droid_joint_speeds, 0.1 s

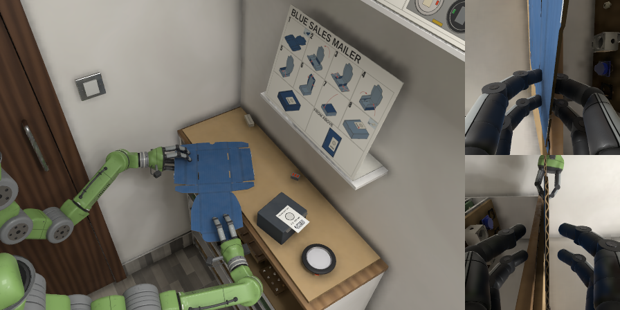R joints 14 28 41 13 125 -114 -61, 659 -80 877, 18 98 -3, 1 3 100, 38, tips 19 -27 147, 18 27 147, -18 27 147, -18 -28 147. L joints 18 -3 30 85 65 -55 -31, 696 245 880, 94 -29 -17, -17 5 -98, 0, tips 18 5 145, 18 -6 146, -18 -6 146, -18 5 146. Torso joints 554. Base. Camera 292 -789 2050, 35 59 -73, 86 -51 0

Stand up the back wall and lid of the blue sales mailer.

[-0.02, -0.60, 0.30, 0.54, 0.00, 0.02, 0.23, 0.69, 0.000, 0.000, 0.000, 0.000, 0.000, 0.000, 0.000, 0.000, 0.000, 0.000, 0.000, 0.000, -0.02, -0.06, 0.00, 0.04, -0.11, 0.11, 0.02, 1.00, 0.000, 0.000, 0.000, 0.000, 0.000, 0.000, 0.000, 0.000, 0.000, 0.000, 0.000, 0.000, 0.013, 0.000, 0.000, 0.00]
